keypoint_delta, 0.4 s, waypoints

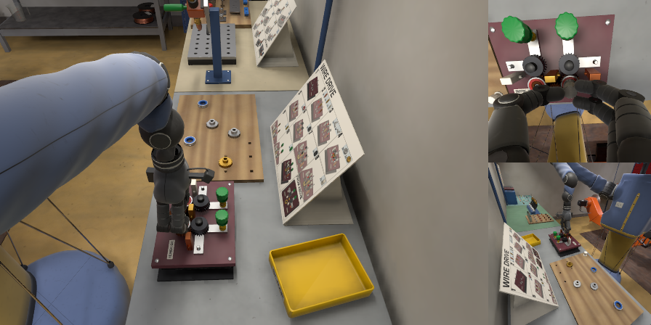R -143 624 445, -1 100 0, -8 0 -100, 13, tips 0 -19 158, 15 17 160, -15 16 160. Base. Camera 730, 0 71 71, 100 -1 0

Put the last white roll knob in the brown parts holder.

R498500500486501482517501517t500510495i500492496m500492496 B500500500
